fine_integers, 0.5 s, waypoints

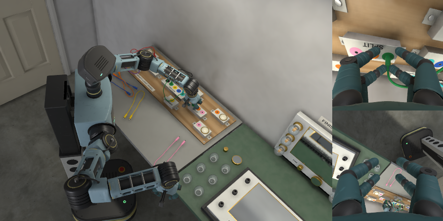R 307 -441 303, 5 13 -99, -92 40 0, 31, tips 19 -24 131, 19 24 131, -19 24 131, -19 -24 131. L 595 185 65, 23 19 -95, -66 75 -1, 26, tips 19 21 131, 19 -21 131, -19 -8 126, -19 9 126. Base. Camera 136 -934 1500, 16 60 -79, 98 -17 7
30654,-44057,30327,-16554,25320,1151,3126,1852,-2360,13068,1857,2386,13104,-1857,2371,13090,-1857,-2403,13062,59530,18452,6542,-10152,26655,1421,2590,1851,2104,13094,1857,-2106,13095,-1857,-784,12577,-1857,907,12609,0,0,0

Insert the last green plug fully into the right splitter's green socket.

31062,-43995,30278,-16563,25340,1174,3139,1851,-2365,13065,1857,2441,13089,-1857,2397,13044,-1857,-2412,13057,59480,18303,7356,-10191,26888,1411,2646,1852,2111,13090,1857,-2167,13088,-1857,720,11903,-1857,-638,11997,8,-4,-3
